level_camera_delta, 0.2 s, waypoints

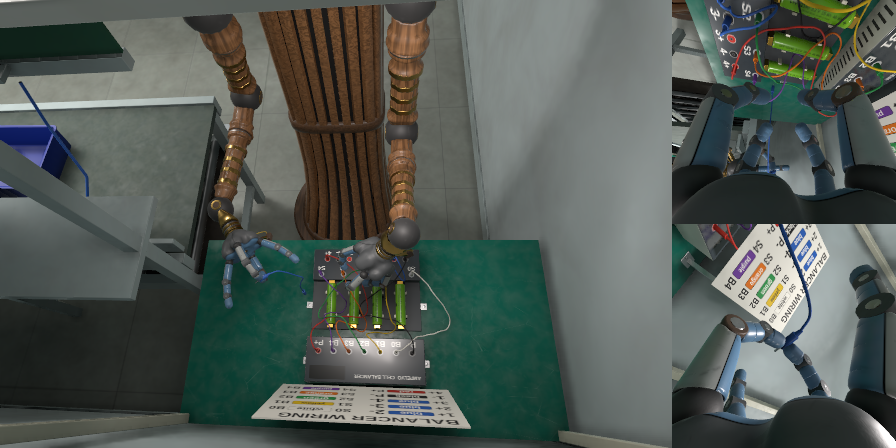R -337 1155 323, 54 0 -84, -8 -100 -5, 4, tips 0 -11 161, 116 0 177, 0 12 161, -116 0 177. L -64 1235 358, -49 87 -12, 76 35 -55, 60, tips 0 40 179, 40 0 179, 0 -40 179, -40 0 179. Base. Camera 1466, -9 92 39, 99 10 0

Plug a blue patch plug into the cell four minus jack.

R499482499500500500496t500510492i501500500m498484487r499500499 L500500499500500500501t500500500i500500500m500500500r500500500 B500500500
